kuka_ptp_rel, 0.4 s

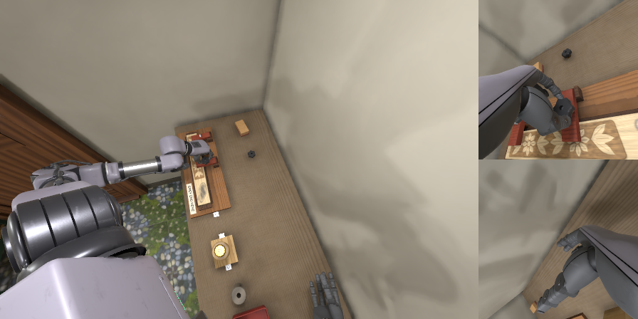R joints -33 2 139 30 -60 110, 355 -171 1001, 60 80 -8, 33 -34 -88, 96, tips 15 -12 123, 26 105 124, 5 106 125, -16 106 122, -40 102 103. L joints -36 50 109 31 -31 18, 332 465 862, 0 1 -100, -99 11 0, 18, tips 17 -24 124, 22 -68 125, 5 -45 63, -12 -43 55, -28 -40 51. Torso joints 558. Base. Head 50 63. Camera 200 48 1651, 29 35 -89, 77 -64 0

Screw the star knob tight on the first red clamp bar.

R: PTP_REL {A1 -0.09, A2 -0.07, A3 0.04, A4 -0.01, A5 0.00, A6 -0.07}
L: PTP_REL {A1 -0.24, A2 0.24, A3 -0.06, A4 -0.03, A5 0.29, A6 0.22}
L: GRIP(18.0)
L: SET_thumb({thumb_x 8.0, thumb_y 37.4, thumb_z 14.1})
L: SET_index({index_x 3.0, index_y -33.0, index_z 14.1})
